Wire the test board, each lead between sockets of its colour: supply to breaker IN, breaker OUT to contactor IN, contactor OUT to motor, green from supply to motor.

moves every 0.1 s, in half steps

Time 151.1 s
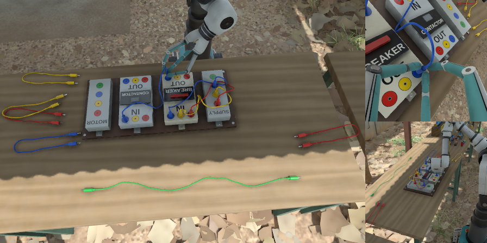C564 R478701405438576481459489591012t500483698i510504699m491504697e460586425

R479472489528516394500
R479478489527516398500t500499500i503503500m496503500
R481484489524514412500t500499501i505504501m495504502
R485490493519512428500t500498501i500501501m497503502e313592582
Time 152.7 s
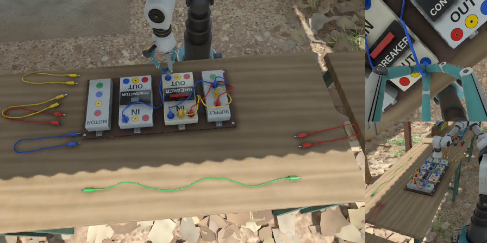C564 R478700404500600500465500594001t500491698i505503698m495503698e401599446

R500514504
R500524506e490526495
R499532508e485538493
R499536510e481544493
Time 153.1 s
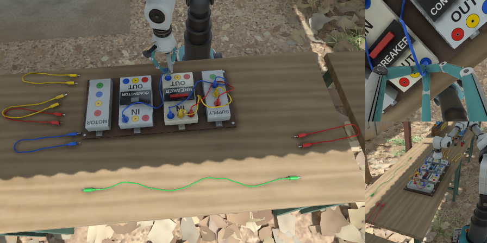C564 R478701405500600500465501594001t500491698i505503698m495503698e401600446

R497536508
hold
hold
hold
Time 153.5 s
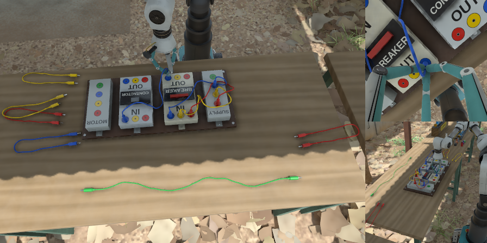C564 R478702405501600499465501594001t500491698i505503697m495503697e400603445

R500510504
R502494502t500512496i485492495m514492495
R502470502502500500500t500502499i497499499m502499499
R502442504500500500500t500492501i508505502m491505502
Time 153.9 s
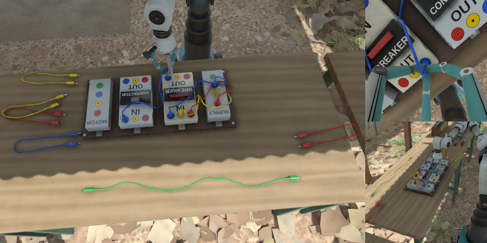C564 R478701405500600500465500594003t500490698i505503698m495504698e400603446

R502410504t500490501i511506502m488506502e490466529
R502386504t500491501i512506502m488506502e492458533
R502386504t500497501i505503501m495503501e496458530
R504398504m499501500e496466526
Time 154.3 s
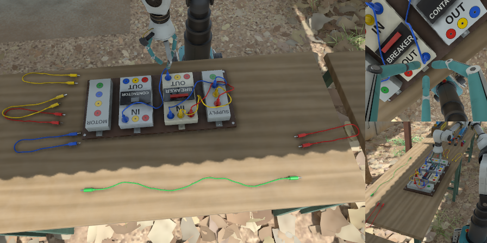C564 R478687405501600499465501594026t500480699i517509700m483510700e399598450

R502428504e497476518
R502458504
R502480502500500500500
R502492502
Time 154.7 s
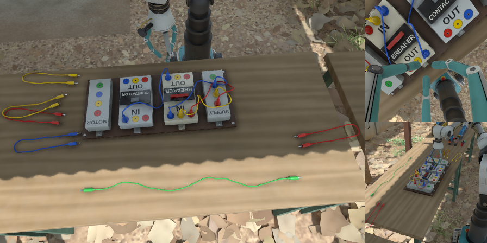C564 R478678405501600499465501594025t500481700i516510700m483510700e399594452

hold
hold
B501501501
B505505510
B513511527
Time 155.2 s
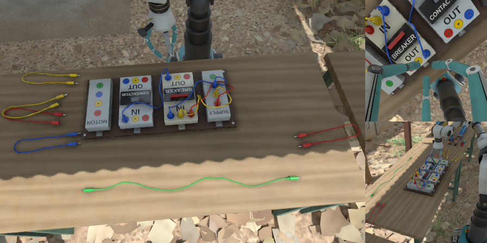C564 R479678404501600499464501593025t500481700i516510700m483510700e401594450

B521519545
B527525558
B530528563
B529526561
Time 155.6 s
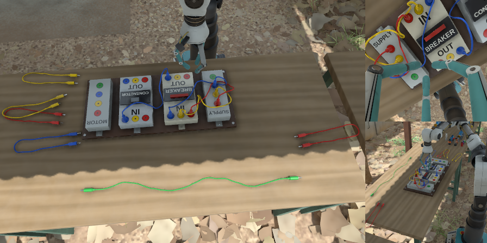C564 R503678392501600500452501588025t500481700i516510700m483510700e424593424

B525521552
B517514537
B508506518
hold
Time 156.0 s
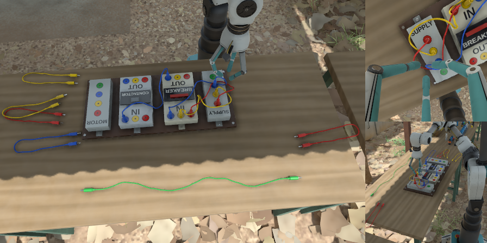C564 R531678384500600500441500581025t500481700i516510700m483510700e442594408

hold
hold
hold
hold
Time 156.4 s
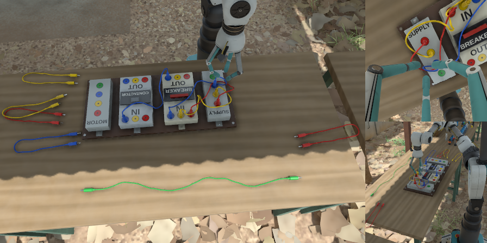C564 R529678383501600500441501581025t500481700i516510700m483510700e441595408

hold
hold
hold
hold
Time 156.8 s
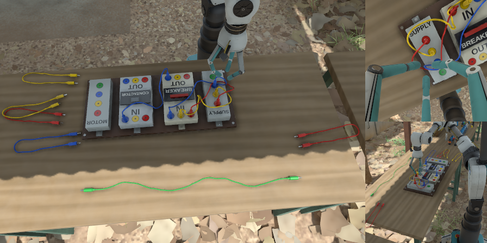C564 R530678384501600500441501581025t500481700i516510700m483510700e442594408

hold
R531502490500522500500
R562508475500548500500
R593512461500578500500e598470463
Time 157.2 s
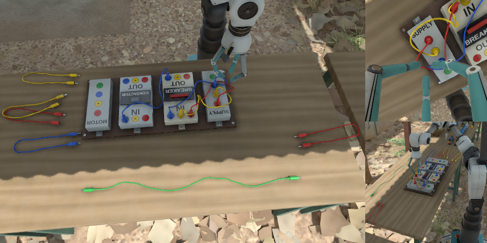C564 R534679382501600500452501588025t500481700i516510700m483510700e445593406

R609516454500600500500e614466464
R611516454500614500500e620464469
R607516456500622500500e619470475
R601516456500626500500e613474482
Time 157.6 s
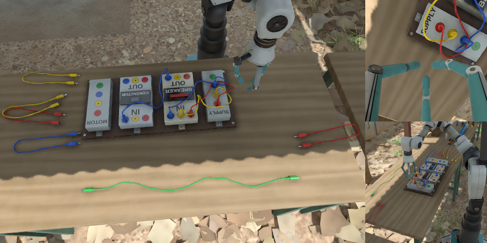C564 R551682374500600500509500600025t500481700i516510700m483510700e463587401

R597516459500628498500e611478486
R593516461500628498500e608480492
R592514463498630498500e608482496
R588514463498630500500e608486500
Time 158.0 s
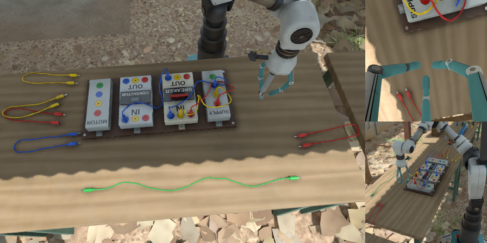C564 R565684367500600500569500572025t500481700i516510700m483510700e481584399

R588514463500630500500e610492502
R588514463500630500500e606506498
R588514463500630500500e598522493
R590514463498630500500
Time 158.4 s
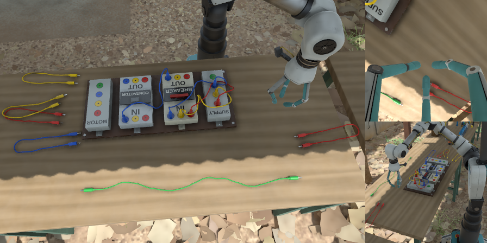C564 R578687361500600500599500512025t500481700i516510700m483510700e498583399

R590516463498628500500e591542489
R591520461498628500500
R595524461498628498500e597562489
R597536459498626498500e604572492
